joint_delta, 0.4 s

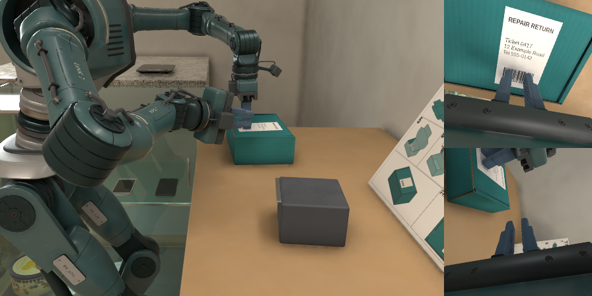R joints 38 63 -75 140 -24 -42 -4, 413 -101 961, 81 54 -22, 23 5 97, 13. L joints 90 27 -99 101 86 -81 74, 442 71 903, 5 0 -100, -2 -100 0, 21. Torso joints 385. Base. Camera 260 -1001 1204, 10 94 -32, 99 -11 1

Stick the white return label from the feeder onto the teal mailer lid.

R517501479500491495512500 L548569517544532489470539 T501 B500500500
